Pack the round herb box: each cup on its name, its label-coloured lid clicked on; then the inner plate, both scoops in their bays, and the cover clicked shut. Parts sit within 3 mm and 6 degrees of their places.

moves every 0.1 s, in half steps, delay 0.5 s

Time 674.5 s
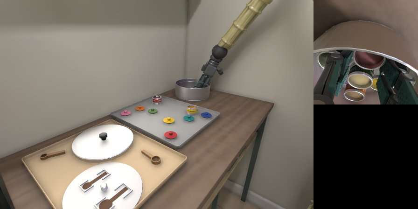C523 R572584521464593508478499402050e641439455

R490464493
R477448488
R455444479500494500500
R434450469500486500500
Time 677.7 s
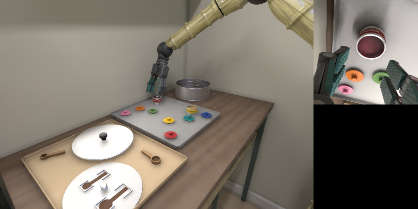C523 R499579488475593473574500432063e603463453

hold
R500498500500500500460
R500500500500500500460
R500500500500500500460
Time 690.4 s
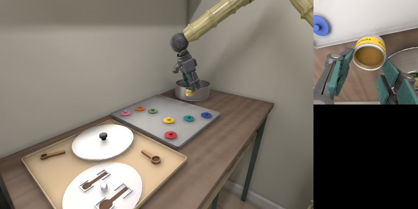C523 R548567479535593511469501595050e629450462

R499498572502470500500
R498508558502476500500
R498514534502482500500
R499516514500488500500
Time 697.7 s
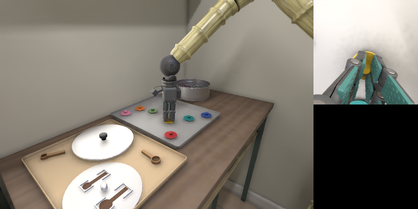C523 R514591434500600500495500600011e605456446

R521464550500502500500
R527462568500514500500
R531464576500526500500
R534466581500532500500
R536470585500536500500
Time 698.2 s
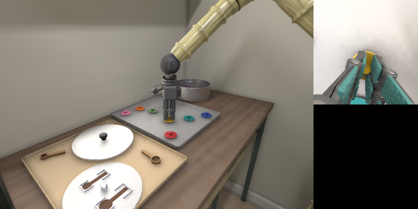C523 R514589435500600500495500600011e606455447

R534472585500536498500e543486519
R534474585502536498500e539490519
R534474585502536498500
R534474585500536500500
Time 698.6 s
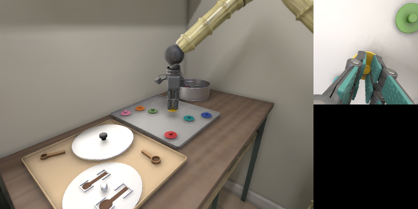C523 R520581449499600500505500600011e617451453

R534474583500536500500
R534478583502536498500
R534478585502536498500
R534480583502536500500e527498516
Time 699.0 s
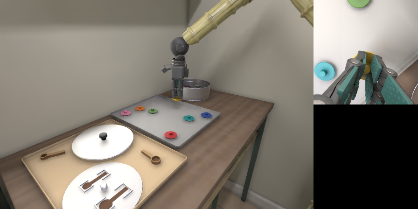C523 R528575467499600500532500595011e626448458

R536484585502534500500
R534490583500532500500
R527498568500530498500
R520506554502524498500
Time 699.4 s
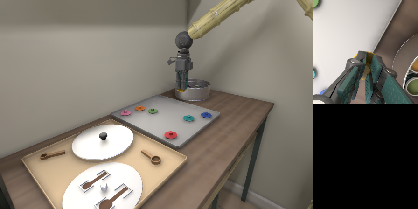C523 R536569486499600500556501583011e634446461

R514512531502516500500
R507514515500510500500
R502510504
hold
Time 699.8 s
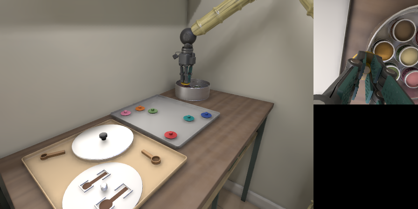C523 R544566504499600500576501565011e639446464

R500500498502500500500
hold
hold
R500510500
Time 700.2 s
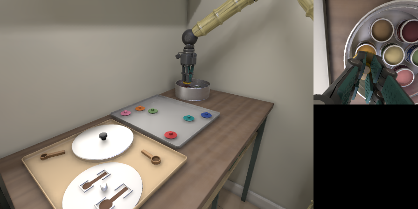C523 R548569512500600500584500554011e639448466

R500524500
R498542500
R498552498e487524517
R498546498e489522517
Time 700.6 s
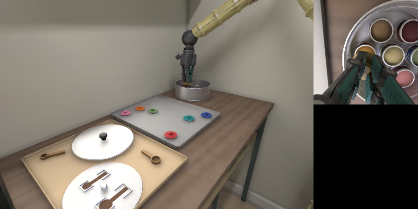C523 R548569512500600501584500554011e638448465

R500534500e489514509
R500524498
R500522496
R500520498
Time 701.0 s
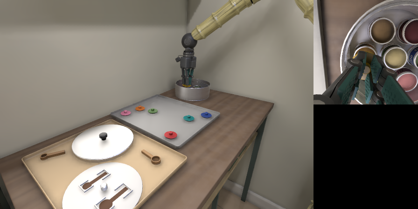C523 R547574512500600501584500554011e636450466

R500526500
R500528500
R500524500
R500514500
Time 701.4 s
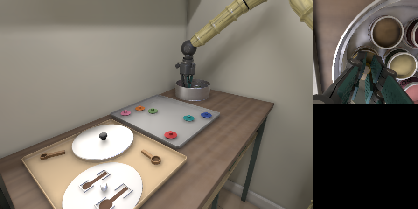C523 R547583512500600501584500554011e634453469

R500504500
R500502500
hold
hold
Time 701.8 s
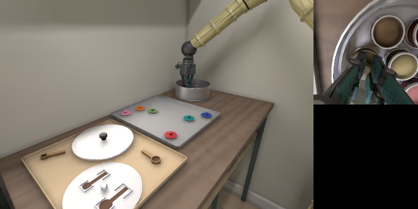C523 R547583512500600501584500554011e633454469

R500502498500500500510
R500502498500500500508
hold
hold
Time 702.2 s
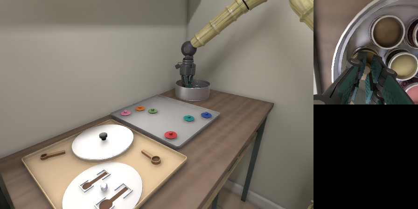C523 R547583512500600501584500554011e633453469

R500494500
R500484500
R500464498
R500440498
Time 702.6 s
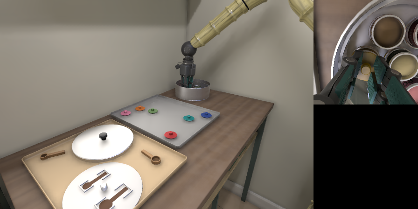C523 R547583512500600501584500554019e633453469

R498436476
R492454437e512468467
R488478409
R487498399
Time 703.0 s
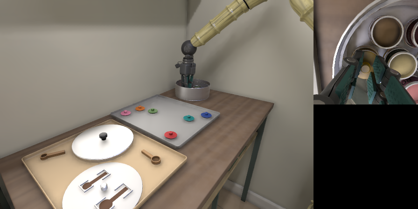C523 R547581512500600501584500554019e634453468

R489510397498500500506
R489518397498500500500
R487520397e473482456
R487522397e471486456
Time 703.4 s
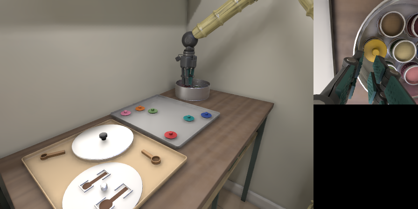C523 R546570503499600501584500554019e637447463

R487522395e471488454
R489524397e469490452
R489524399e467492452
R491526405e467496454
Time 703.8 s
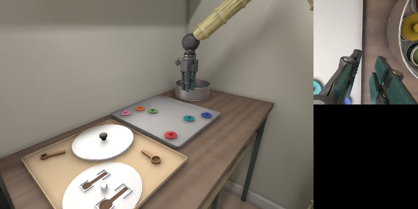C523 R543573481500600501584500554025e633441452

R490526417e469500460
R493524433e472502468
R493520451e477504478
R498518472e485506489
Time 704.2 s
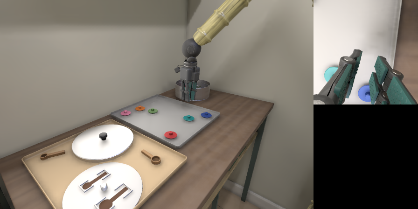C523 R540578459500600501584500554025e626437441

R499512488e490506497
R500506496e496504502
Re500502504
hold
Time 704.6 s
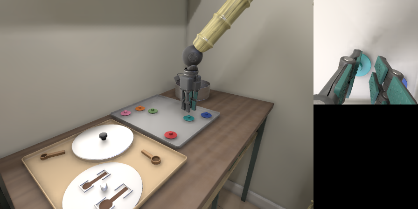C523 R538583442500600501584500554025e619437431

hold
R500510498
R500520494
R500522494
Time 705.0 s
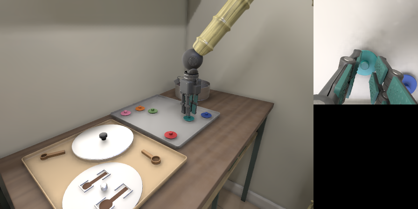C523 R538585440499600500584500554025e617438429

R498518496
R500510498
hold
hold
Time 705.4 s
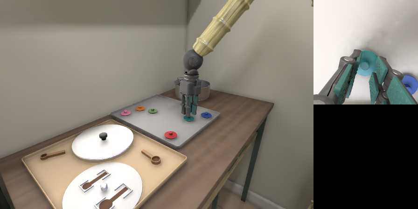C523 R538587439499600500584500554025e616438430

R500498500500500500475
hold
R500500500
hold
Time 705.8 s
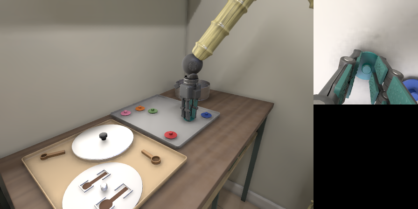C523 R538590439499600500584500554025e614440430

hold
hold
R502490504
R505478512
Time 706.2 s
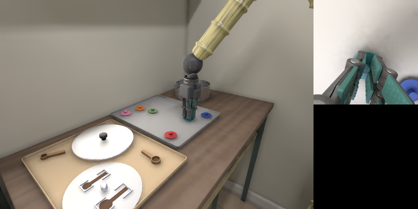C523 R538590439499600500584500554011e614440430

R512464533
R520456558500502500500
R527456578500510498500e551486538
R532458592500516498500
R535462597500516500500
R535464599502518500500
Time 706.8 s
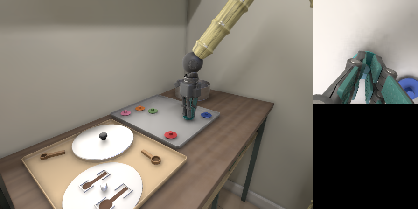C523 R538588440499600500584500554011e616439430

R535466601502518498500
R533466599502518498500e542500533
R533468601502518500500e542502537
R535470601502518500500
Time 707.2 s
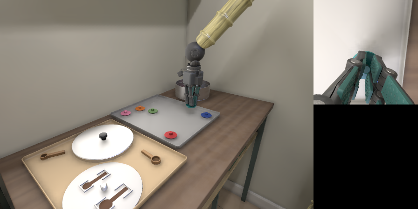C523 R544579456500600500587500548011e626436438

R535476599500516500500
R532482592500516498500
R528494582502514498500
R522504564502512500500e508512525
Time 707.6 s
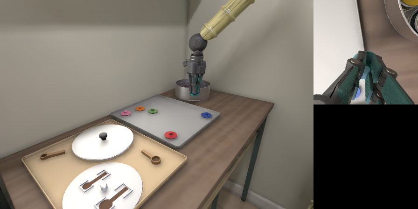C523 R552571477500600500593500536011e637435445

R513514537502508500500e503512518
R507516517502504500500
R502512504
hold
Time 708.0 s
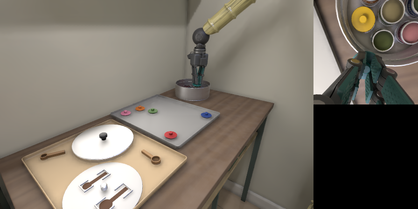C523 R560566499500600499597500524011e644436453

hold
hold
hold
R498498498
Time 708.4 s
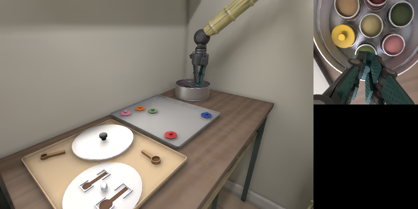C523 R563569508500600500598500518011e645439457

hold
hold
hold
R500510498
R498524498
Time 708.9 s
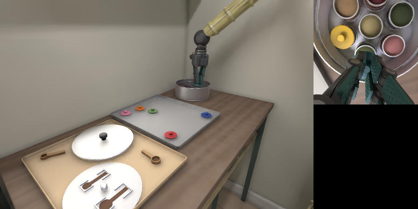C523 R563569508500600501598500518011e645439457

R498542500
R500552500
R500546500
R500534498
R500526498
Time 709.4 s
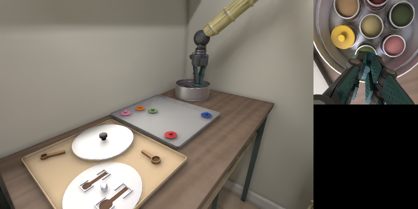C523 R563570508500600501598500518011e644439457

R500522498
R498522500e495510512
R498528500
R500528500
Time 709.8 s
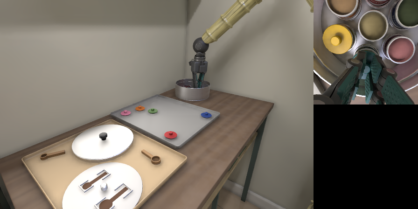C523 R563579508500600500598500518011e640443459

R498526500
R498516500
R498506500
R498504500
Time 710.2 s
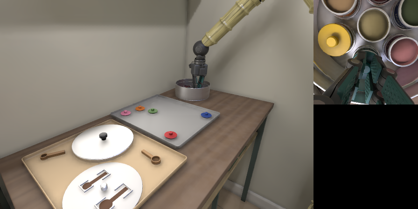C523 R563582508500600501598500518011e638444461

hold
R498504500
hold
R500500500500500500500
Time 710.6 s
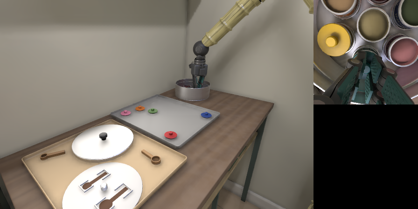C523 R563583508500600501598500518011e638444461

hold
hold
hold
R498500500500500500510
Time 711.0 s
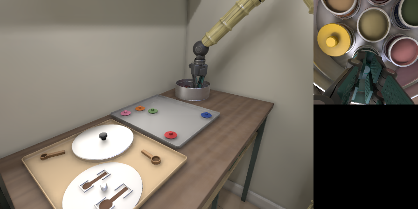C523 R563582508500600501598500518011e638444461

R498500500500500500508
hold
hold
hold
R500492498
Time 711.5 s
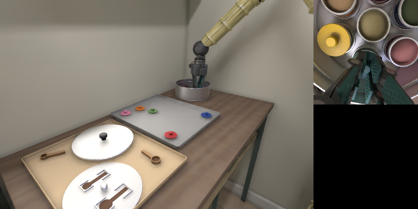C523 R563582508500600501598500518011e638444461

R500480498
R501456492
R499436482500502500500
R499428458
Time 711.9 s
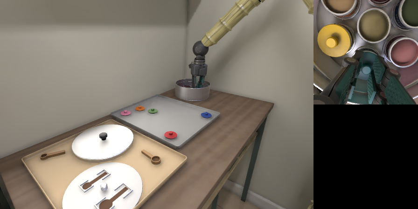C523 R563583508500600500598500518019e638444461

R499436430500504500500e524458446
R496464408500508500500e508462438
R497496396500512498506e488468437
R495522395500514498500e476478440
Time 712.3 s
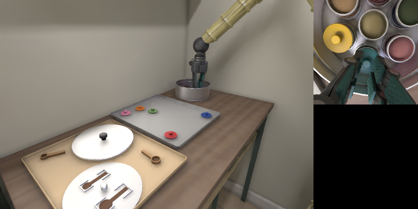C523 R563576507500600500598500518019e640442459

R497534396498514500500e470484444
R499538398498514500500e466488445
R497538400498512500500
R497540402498512500500
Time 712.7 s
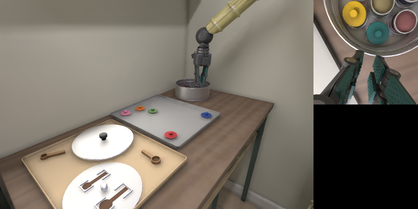C523 R562566491499600501599500513019e644433447

R498540408500512500500
R500536420500512500500
R498532438498508500500
R499528460498506500500
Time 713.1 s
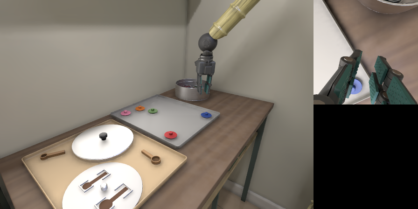C523 R561573469500600501600500503025e638429434

R500522478
R501512490
hold
hold
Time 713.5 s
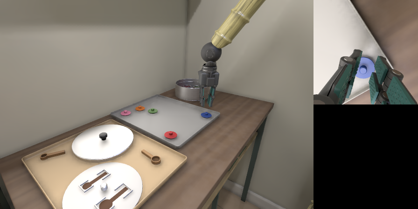C523 R561581450500600501600500494025e629428421

R500500500500502500500
hold
hold
R500504500
